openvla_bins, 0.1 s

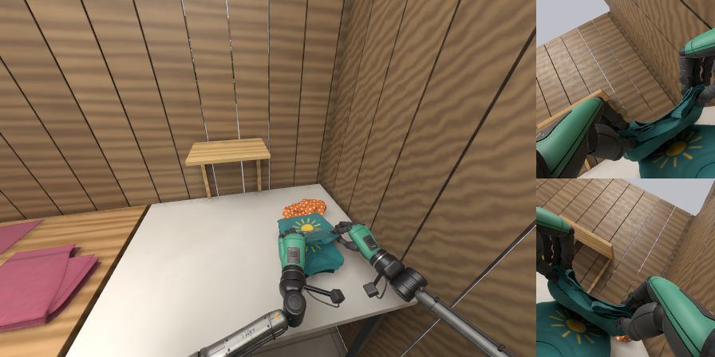R 233 190 620, -41 12 90, -22 -98 3, 3, tips 15 33 125, 22 51 126, 1 51 128, -13 47 122, -28 49 110. L 95 201 598, 12 7 99, -1 100 -7, 1, tips 16 -35 125, 21 -52 126, 3 -50 127, -12 -47 122, -27 -49 109. Base. Camera 1392, -1 -86 -50

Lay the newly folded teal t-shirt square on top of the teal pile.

128 131 127 126 129 126 0 128 128 128 128 128 128 128 128 128 128 128 128 128 128 128 128 131 126 128 128 128 0 128 128 128 128 128 128 128 128 128 128 128 128 128 128 128 128 128 128
